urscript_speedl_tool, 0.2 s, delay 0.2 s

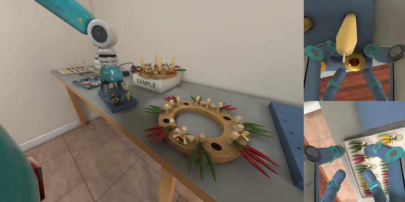R 426 -12 -71, -1 100 -1, 98 1 -18, 40, tips 0 -27 123, 26 0 123, 0 27 123, -27 0 123. L -146 185 363, -1 100 0, 98 1 -21, 39, tips 0 26 123, 26 0 123, 0 -26 123, -26 0 123. Base. Head 38 29. Camera 233, 0 48 88, 100 0 0

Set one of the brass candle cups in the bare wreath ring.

speedl(in_tool([0.000, 0.000, 0.000, 0.00, 0.00, 0.00]), a=5) # right
rq_move(174) # right
set_thumb([0.000, 0.000, 0.000]) # right
set_index([0.000, 0.000, 0.000]) # right
set_middle([0.000, 0.000, 0.000]) # right
set_ring([0.000, 0.000, 0.000]) # right
speedl(in_tool([0.000, 0.000, 0.000, 0.00, 0.00, 0.00]), a=5) # left
rq_move(205) # left
set_thumb([0.000, -0.018, 0.000]) # left
set_index([-0.020, 0.000, 0.000]) # left
set_middle([0.000, 0.020, 0.000]) # left
set_ring([0.020, 0.000, 0.000]) # left
set_base([0.000, 0.000, 0.00])
set_head([0.00, 0.00])
